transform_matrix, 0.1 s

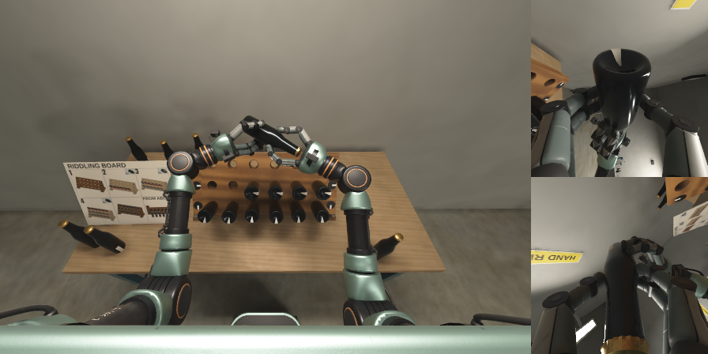R 571 -33 477, 55 83 11, -60 49 -64, 42, tips 0 -29 145, 12 30 146, -12 30 147. L 599 17 479, 47 -88 11, -16 4 99, 50, tips 0 34 146, 12 -33 147, -12 -33 147. Base. Head 0 52. Camera 130 0 862, 62 0 -78, 0 -100 0
right matrix: 0.581 -0.599 0.551 0.571 -0.282 0.487 0.827 -0.033 -0.763 -0.636 0.114 0.477; gripper: 0.042; thumb: 0.000 -0.029 0.145; index: 0.012 0.030 0.146; middle: -0.012 0.030 0.147
left matrix: 0.871 -0.158 0.466 0.599 0.478 0.041 -0.878 0.017 0.119 0.987 0.111 0.479; gripper: 0.050; thumb: 0.000 0.034 0.146; index: 0.012 -0.033 0.147; middle: -0.012 -0.033 0.147
base: 0.000 0.000 0.000
head: 0.000 0.900

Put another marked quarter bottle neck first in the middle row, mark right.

right matrix: 0.584 -0.598 0.549 0.570 -0.278 0.488 0.828 -0.032 -0.763 -0.636 0.119 0.478; gripper: 0.027; thumb: 0.000 0.003 0.131; index: 0.012 0.003 0.138; middle: -0.012 0.002 0.138
left matrix: 0.870 -0.158 0.466 0.599 0.478 0.040 -0.878 0.016 0.120 0.987 0.111 0.479; gripper: 0.033; thumb: 0.000 0.008 0.138; index: 0.012 -0.014 0.143; middle: -0.012 -0.015 0.142
head: -0.002 0.900
